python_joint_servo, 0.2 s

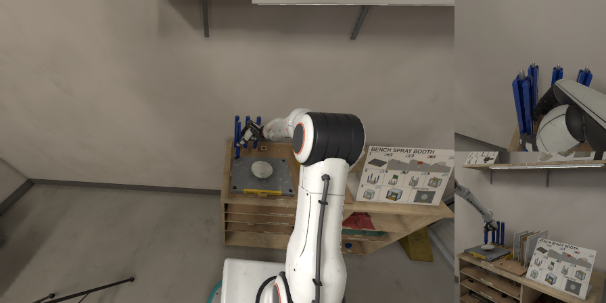R joints 1 32 97 67 32 -58, 764 157 187, 1 57 -82, 100 -2 0, 5, tips 21 49 176, 22 87 178, 10 64 89, -14 60 80, -31 59 73. Torso joints 551. Base. Camera 24 164 821, 72 6 -70, 8 -100 0
arm.servo_j([0.010, 0.565, 1.689, 1.167, 0.566, -1.018])
arm.gripper.move(0.005)
arm.move_thumb(0.021, 0.049, 0.176)
arm.move_index(0.022, 0.087, 0.178)
arm.move_middle(0.010, 0.064, 0.089)
arm.move_ring(-0.014, 0.060, 0.080)
arm.move_little(-0.031, 0.059, 0.073)
torso.move(0.551)
base.move(0.000, 0.000, 0.000)

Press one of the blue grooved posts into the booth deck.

arm.servo_j([0.006, 0.565, 1.689, 1.175, 0.563, -1.021])
arm.gripper.move(0.000)
arm.move_thumb(0.026, 0.085, 0.161)
arm.move_index(0.029, 0.051, 0.163)
arm.move_ring(-0.014, 0.061, 0.080)
arm.move_little(-0.030, 0.059, 0.073)
